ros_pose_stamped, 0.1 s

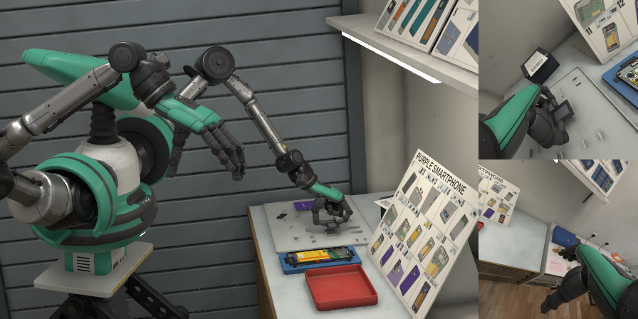R 415 -412 1301, 0 0 -100, 100 0 0, 96, tips 15 -12 123, 21 106 124, 4 106 125, -13 107 122, -28 104 102. L 487 431 876, 1 0 -100, -95 -30 0, 18, tips 17 -23 107, 18 -68 108, 6 -45 65, -10 -42 58, -22 -41 52. Base. Camera 797 -1554 1650, -26 93 -27, 96 25 -9
right_pose: {position: {x: 0.4146, y: -0.4125, z: 1.3009}, orientation: {x: -0.707, y: -0.707, z: 0.001, w: 0.001}}
right_gripper: {position: 0.0960}
right_thumb: {thumb_x: 0.0149, thumb_y: -0.0120, thumb_z: 0.1231}
right_index: {index_x: 0.0211, index_y: 0.1056, index_z: 0.1242}
right_middle: {middle_x: 0.0039, middle_y: 0.1063, middle_z: 0.1253}
right_ring: {ring_x: -0.0125, ring_y: 0.1067, ring_z: 0.1216}
right_little: {little_x: -0.0281, little_y: 0.1044, little_z: 0.1022}
left_pose: {position: {x: 0.4867, y: 0.4310, z: 0.8764}, orientation: {x: 0.808, y: -0.590, z: 0.003, w: 0.000}}
left_gripper: {position: 0.0183}
left_thumb: {thumb_x: 0.0174, thumb_y: -0.0232, thumb_z: 0.1071}
left_index: {index_x: 0.0176, index_y: -0.0683, index_z: 0.1083}
left_middle: {middle_x: 0.0064, middle_y: -0.0448, middle_z: 0.0646}
left_ring: {ring_x: -0.0099, ring_y: -0.0418, ring_z: 0.0578}
left_little: {little_x: -0.0218, little_y: -0.0407, little_z: 0.0521}
base: {forward: 0.0000, left: 0.0000, turn_left: 0.000}

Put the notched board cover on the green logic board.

right_pose: {position: {x: 0.4147, y: -0.4128, z: 1.3008}, orientation: {x: -0.707, y: -0.707, z: 0.001, w: 0.001}}
left_pose: {position: {x: 0.4895, y: 0.4202, z: 0.8888}, orientation: {x: 0.808, y: -0.590, z: 0.003, w: 0.000}}
left_gripper: {position: 0.0031}
left_thumb: {thumb_x: 0.0169, thumb_y: -0.0256, thumb_z: 0.1057}
left_index: {index_x: 0.0181, index_y: -0.0638, index_z: 0.1060}
left_middle: {middle_x: 0.0064, middle_y: -0.0447, middle_z: 0.0641}
left_ring: {ring_x: -0.0099, ring_y: -0.0421, ring_z: 0.0573}
left_little: {little_x: -0.0215, little_y: -0.0408, little_z: 0.0519}
